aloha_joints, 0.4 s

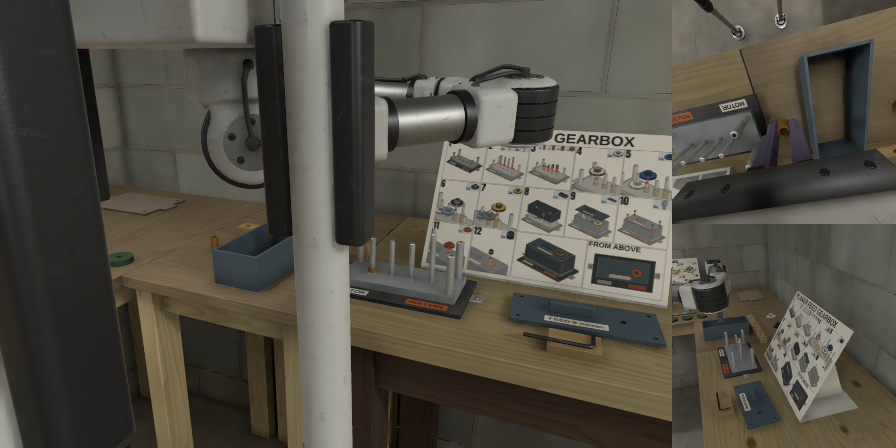R joints 53 92 -85 142 96 -91 88, 524 94 122, -1 1 -100, -1 100 1, 16. Torso joints 635. Base. Camera -257 -343 399, 86 41 -31, 42 -91 -1
[0.931, 1.607, -1.477, 2.478, 1.673, -1.591, 1.543, 0.14, 0.635, 0.000, 0.000, 0.000]

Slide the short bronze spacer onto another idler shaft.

[1.230, 1.568, -1.479, 2.432, 1.640, -1.626, 1.197, 0.00, 0.640, 0.000, 0.000, 0.000]
